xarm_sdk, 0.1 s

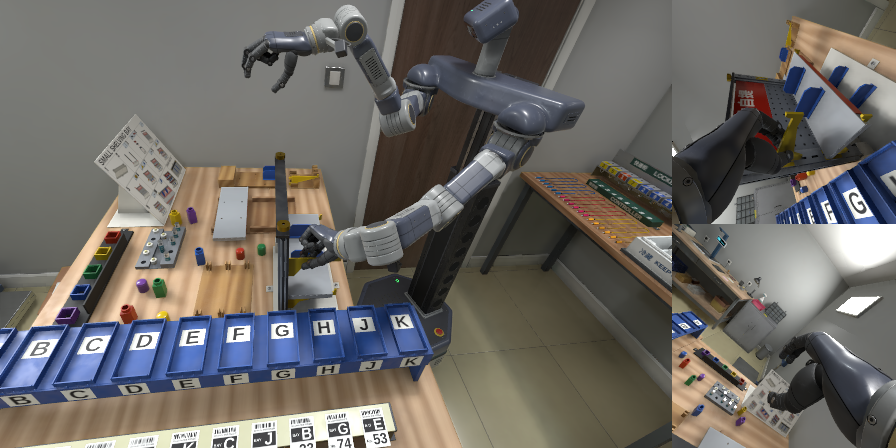R 703 -59 1393, 46 -22 -86, 86 -13 49, 56, tips 15 11 124, 23 82 125, 6 82 125, -10 40 66, -22 40 59. L 702 248 1072, 59 -23 -78, 30 95 -5, 0, tips 15 -40 124, 24 -53 125, 7 -53 125, -10 -40 60, -19 -36 59. Base. Camera 928 742 1610, -41 -68 -61, -89 44 10
right.set_servo_cartesian([702.8, -58.9, 1392.6, 150.2, 7.3, 77.4])
right.set_gripper_position(492)
right.move_thumb(15.0, 11.4, 124.3)
right.move_index(23.2, 81.8, 125.3)
right.move_middle(6.4, 82.0, 125.0)
right.move_ring(-9.8, 39.8, 66.0)
right.move_little(-21.7, 39.6, 59.3)
left.set_servo_cartesian([701.9, 248.4, 1071.6, -176.3, 38.9, 164.8])
left.set_gripper_position(0)
left.move_thumb(15.0, -39.9, 124.0)
left.move_index(24.1, -52.9, 124.8)
left.move_middle(6.5, -53.4, 124.5)
left.move_ring(-9.6, -39.8, 60.2)
left.move_little(-19.3, -35.9, 58.7)
base.move(0.0, 0.0, 0.0)

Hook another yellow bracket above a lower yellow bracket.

right.set_servo_cartesian([703.0, -58.9, 1392.6, 150.2, 7.3, 77.4])
right.set_gripper_position(299)
right.move_thumb(15.0, 23.5, 124.3)
right.move_index(23.2, 69.8, 125.3)
right.move_middle(6.4, 70.4, 125.0)
right.move_ring(-9.8, 39.7, 66.0)
right.move_little(-21.6, 39.6, 59.3)
left.set_servo_cartesian([702.2, 248.2, 1069.8, -176.3, 38.7, 164.8])
left.move_thumb(15.5, -43.4, 122.5)
left.move_index(23.6, -51.4, 123.9)
left.move_middle(6.6, -51.9, 123.5)
left.move_ring(-9.8, -39.9, 59.5)
left.move_little(-18.9, -35.5, 59.3)
base.move(0.0, 0.1, 0.0)
